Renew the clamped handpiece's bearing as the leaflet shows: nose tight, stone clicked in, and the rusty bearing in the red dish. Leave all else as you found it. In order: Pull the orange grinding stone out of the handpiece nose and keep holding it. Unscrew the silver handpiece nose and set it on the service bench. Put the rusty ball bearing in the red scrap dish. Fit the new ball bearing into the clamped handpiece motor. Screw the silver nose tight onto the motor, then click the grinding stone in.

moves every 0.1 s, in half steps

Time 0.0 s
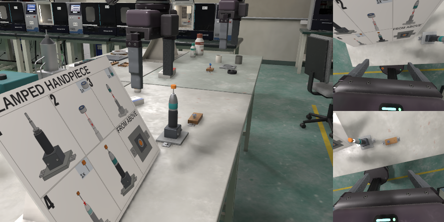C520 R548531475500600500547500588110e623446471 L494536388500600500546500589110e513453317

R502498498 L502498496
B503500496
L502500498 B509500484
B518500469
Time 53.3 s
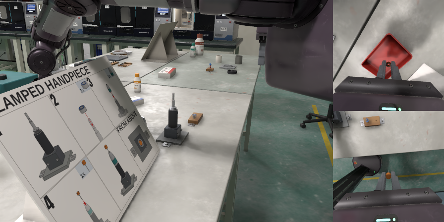C520 R580548492500600500534500594015e652464490 L419592439500600500597500523013e462492384

L502540498
L502530498500500500512
L504518496
hold
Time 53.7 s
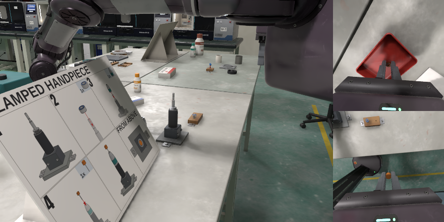C520 R580548492501600500534500594015e652464490 L419598439500600499597500523013e463496386

hold
hold
hold
hold
hold
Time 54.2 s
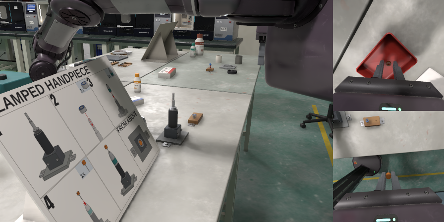C520 R580548492500600500534500594015e652464490 L419598439500600500597500523025e463496386

L502476498
L506454502500500500504
L521440518
L541440537
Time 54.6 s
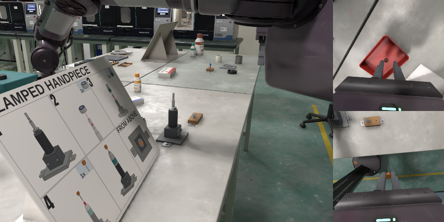C520 R580548492501600500534500594015e652464490 L422588442500600500597500523025e462492384

L556454558
L569476573
L572490578e526498560
L573494576e529500562
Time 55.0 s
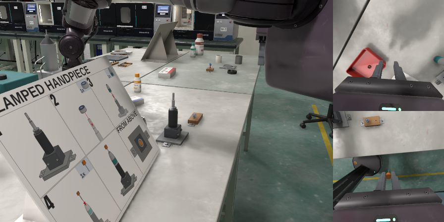C520 R580548492501600499534500594015e652464490 L436583458500600499597500523029e466489393

L573494576e533504565
L573494574502498500500
L577494572
L579496568
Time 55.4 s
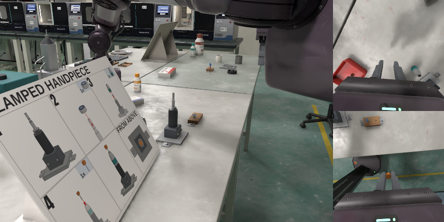C520 R580548492500600500534500594015e652464490 L452582475500600500597500524029e473490406

L586496561
L591494549
L598496535
L601496523e530494526
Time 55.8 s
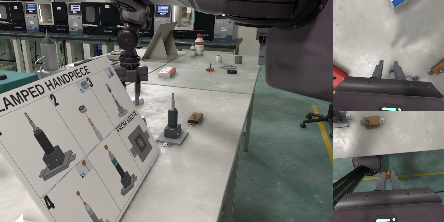C520 R580548492500600499534500594015e652464490 L473582486500600500597500524029e481491415

L603496512500498500500
L604494504e521486518
L604496500e523486518
L604496500
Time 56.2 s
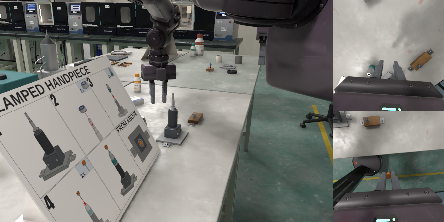C520 R580548492500600499534500594015e652464490 L497581488499600500597501525029e485487418

L606498500e532498524
L602498502e538490527
L600508499e544500529
L590520499
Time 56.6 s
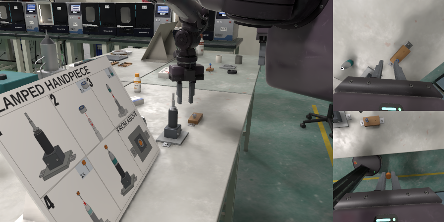C520 R580548492500600499534500594015e652464490 L517581489499600500597501525029e493486423

L562532499
L528534498
L508522497
hold
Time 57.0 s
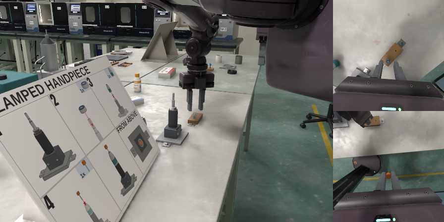C520 R580548492500600499534500594015e652464490 L526588489500600500597500525029e498491426

L500500496
hold
hold
L498498498500498500500
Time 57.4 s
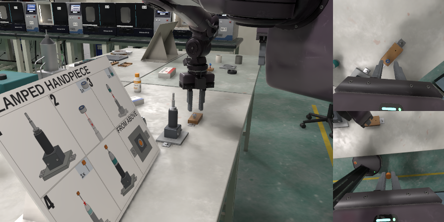C520 R580548492500600499534500594015e652464490 L526588489500600500597500525029e498491427

L498504498500498500497
L498518496
L496524494
L498522496
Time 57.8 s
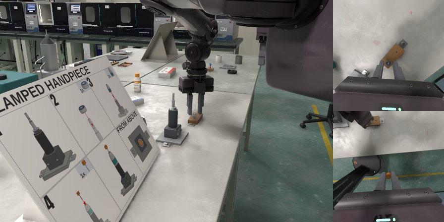C520 R580548492500600499534500594015e652464490 L526592489500600499597500526026e498493427

L498514496
L500506496
hold
hold
L500498498502500500473
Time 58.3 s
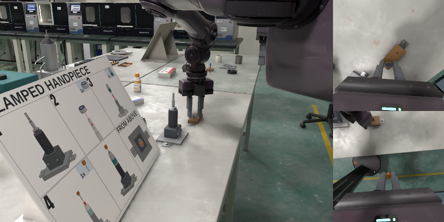C520 R580548492500600499534500594015e652464490 L526594489500600499597500526026e498495427

hold
hold
hold
hold
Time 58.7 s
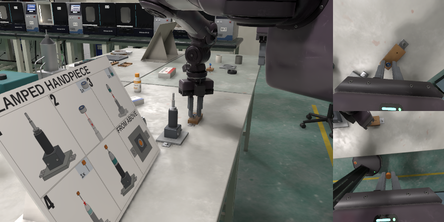C520 R580548492500600499534500594015e652464490 L525594489499600500597501526014e498495427

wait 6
L498498496
hold
L496498496
hold
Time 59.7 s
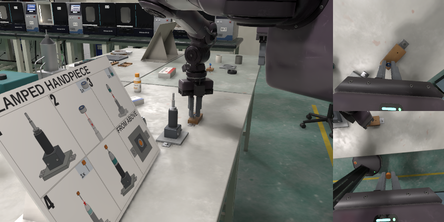C520 R580548492500600499534500594015e652464490 L525594489500600500597500526014e498495427

L498498496
hold
L498496496
L498484496
L496466494
L489442481
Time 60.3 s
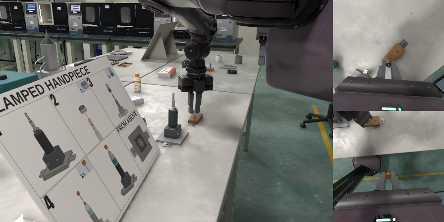C520 R580548492500600499534500594015e652464490 L525589488499600500597500526014e496493426

L484426467e468452478
L472418450e453444462
L465420437e451434452
L459424429e452432442
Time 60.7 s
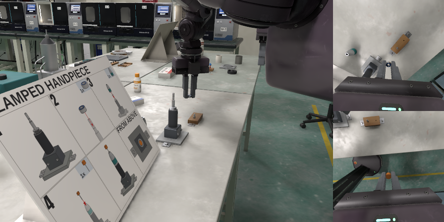C520 R580548492500600499534500594015e652464490 L518571477499600501597500526014e486480417

L455426426498498500500e457432435
L455430425e461440431
L457436425e465446427
L461460433e475454434
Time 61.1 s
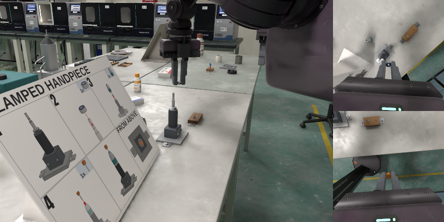C520 R580548492500600499534500594015e652464490 L509557462499600501596500527014e476466400

L468486443e480478450
L480506466e486500477
L493514487
L498512498
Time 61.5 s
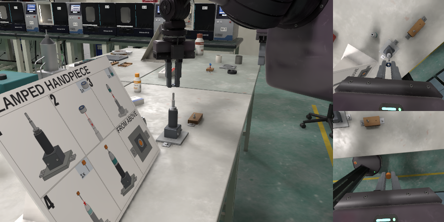C520 R580548492500600500534500594015e652464490 L505558456500600500596500526014e473463393

hold
hold
hold
L502508496
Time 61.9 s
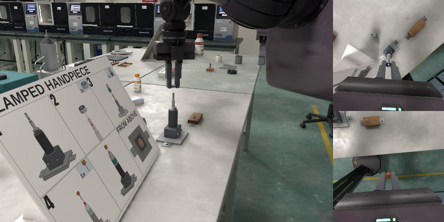C520 R580548492500600500534500594015e652464490 L505558456499600500596501527014e473464394

L504518498
L502520498
L500514498
L500510498
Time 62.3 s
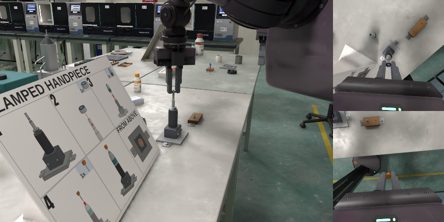C520 R580548492500600499534500594015e652464490 L505562456499600500596501527014e473466395

L500508496
L500504496
hold
hold
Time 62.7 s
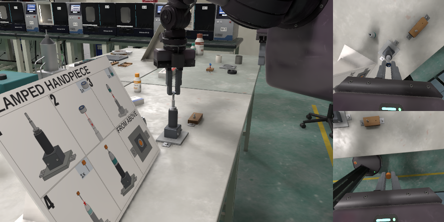C520 R580548492500600499534500594015e652464490 L505563456499600500596501527014e473467395

L500512496
L500524496
L500522496
L500516498500500498514
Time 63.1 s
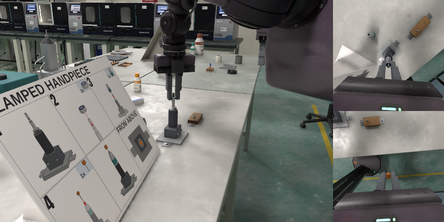C520 R580548492500600499534500594015e652464490 L506568456500600500596500526013e472469396

hold
hold
L500500496
hold
hold
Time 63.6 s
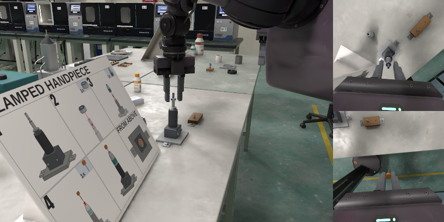C520 R580548492500600499534500594015e652464490 L506568456500600500596500527027e472469396

L500480498500500500516
L498460500e506476494
L484446505
L467448514
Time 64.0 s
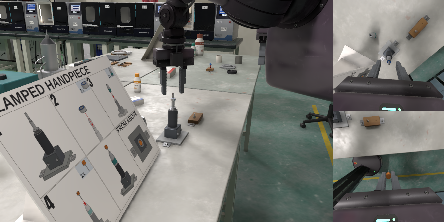C520 R580548492500600499534500594015e652464490 L504561457500600500596500526043e473465394

L448488524
L436536531
L434564531
L438570529e504536528
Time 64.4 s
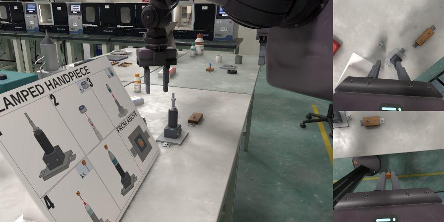C520 R580548492500600499534500594015e652464490 L491566463501600499596499527043e472469396

L448572524e506538531
L458570519e506542531
L475558510
L488544503
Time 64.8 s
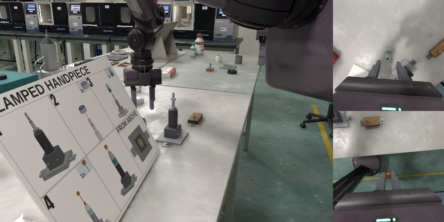C520 R580548492500600500534500594015e652464490 L482580468501600499596500527043e473477402

L496524500
hold
hold
hold
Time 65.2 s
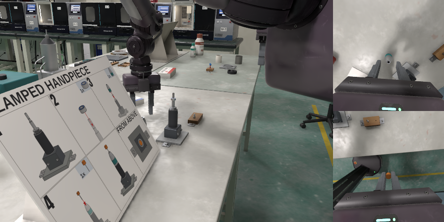C520 R580548492500600499534500594015e652464490 L481584468500600500596500526043e473479403

L500514496500498500494
L500534496
L500548496e501540512
L500552498e501548512
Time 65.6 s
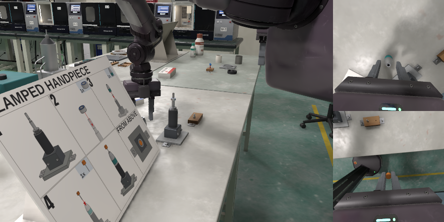C520 R580548492500600499534500594015e652465490 L481591468500600499596500527043e473484404

L500542498
L500528498
L502514496
hold
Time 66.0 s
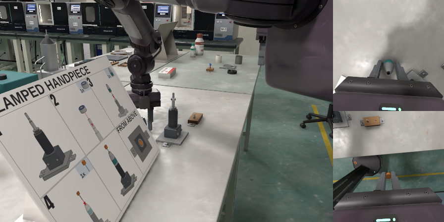C520 R580548492500600499534500594015e652464490 L481598468500600500596500527037e473489405

L500498498
L498498498500500500462
hold
hold
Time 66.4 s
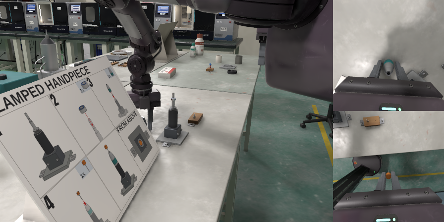C520 R580548492500600499534500594015e652464490 L481598468500600500596500527037e473489405

hold
hold
hold
hold
hold
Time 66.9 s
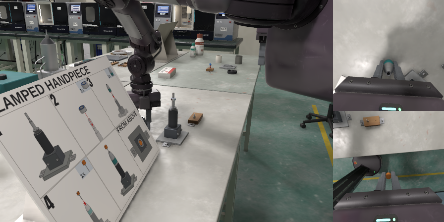C520 R580548492500600499534500594015e652464490 L481598468500600500596500527025e473489405

L502478498502498500500
L504456496502496500500
L513436491500492500500
L525422484498490500500
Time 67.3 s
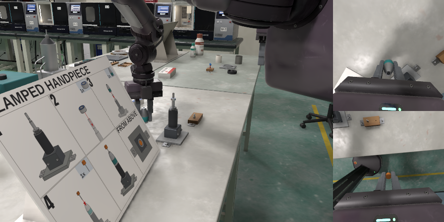C520 R580548492500600499534500594015e652464490 L483588467500600500595500531025e472485402

L536414479500490500500e497454482
L542412475500488500500e499454482
L544414473498488500500e499460482
L548416471500488500500e503460484
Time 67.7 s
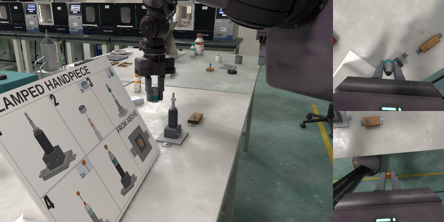C520 R580548492500600499534500594015e652464490 L493568462500600500592500540025e470474397

L550420472500488500500e505460484
L552426472498488500500e513452489
L548460471498488498500e512466495
L542498475500488498500
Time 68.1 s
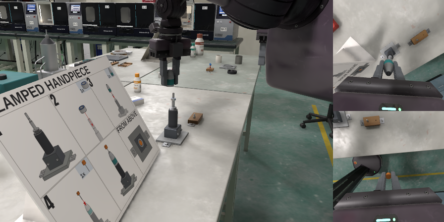C520 R580548492500600499534500594015e652464490 L504557457500600500588500548025e472465393

L523522486500490500500
L506530494500490500500
L500532498
L500528498
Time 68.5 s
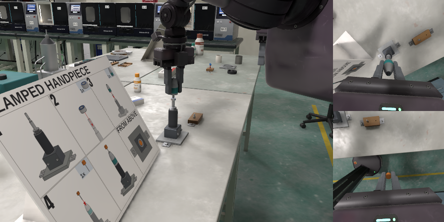C520 R580548492500600499534500594015e652464490 L506563456500600500585500553025e472468395

L500516496500498500500
L500504496
hold
hold
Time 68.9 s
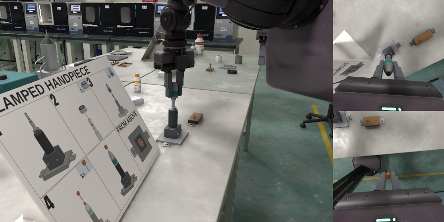C520 R580548492500600500534500594015e652464490 L506565456500600500584500554025e471470395

L498510498507500490500
L498520498513500481500
L498516496
L498508496
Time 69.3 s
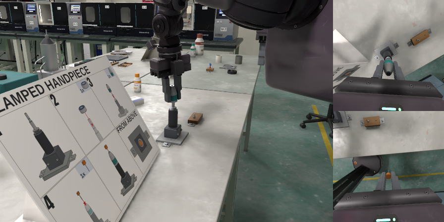C520 R580548492501600500534500594015e652464490 L505568456508599506584490554025e467474390

L502502500
L504500500500500500500
L504500500
L502500500
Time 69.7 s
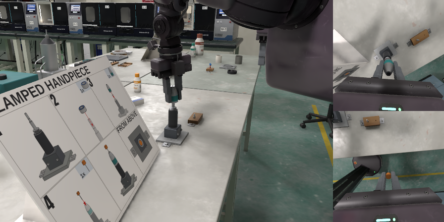C520 R580548492500600499534500594015e652464490 L506568456508599505584490554025e467474390

L500500498498500504500e511490517
L500500496495500510500
L500500496493500512500
L498500496493500512500
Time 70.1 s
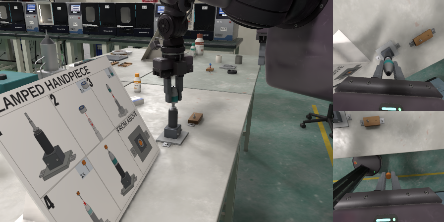C520 R580548492500600500534500594015e652464490 L506569456502600501584498554025e470472394

L498500498
hold
L498498496500500500500
L500498496
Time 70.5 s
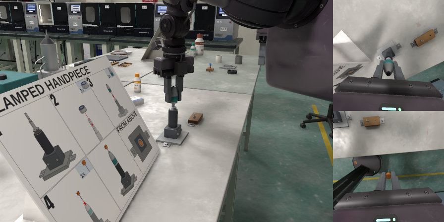C520 R580548492500600499534500594015e652464490 L505569456500600500584500554025e471471396

L500500496
L500512498
L500524498
L500524498
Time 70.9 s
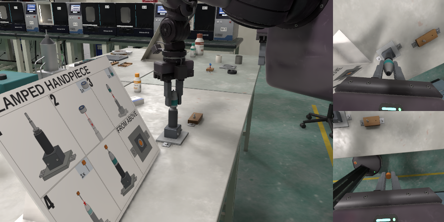C520 R580548492500600499534500594015e652464490 L505572456500600500584500554025e471473397

L500516498500508500500
L500508496500546500500
L500504498500586500500e512480507
L500504498500606500500
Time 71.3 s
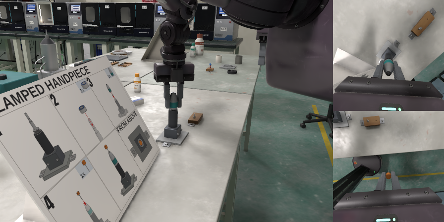C520 R580548492500600500534500594015e652464490 L505574456500600500597500523025e472472398

L500504498500610500500
L500504498500608500500e515478509
L500504498500608500500
L500504498500610502500
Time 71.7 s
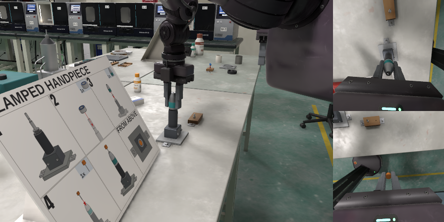C520 R580548492500600500534500594015e652464490 L505574456500600500576500435025e475466399

L500504498500610502500
L500504498500608500500e508494507
L500504496500608500500e500502502
L502504496500610500500e502504504
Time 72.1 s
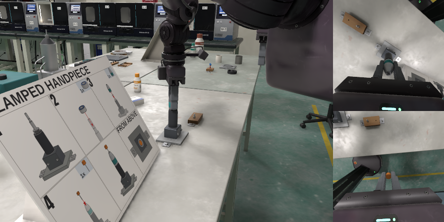C520 R580548492500600499534500594015e652464490 L505574456500600500504500400025e476464399

L502504496500610500500e500506504
L502504496500610500500
L502504496500608500500e500504504
L502504496500608500500e498508504
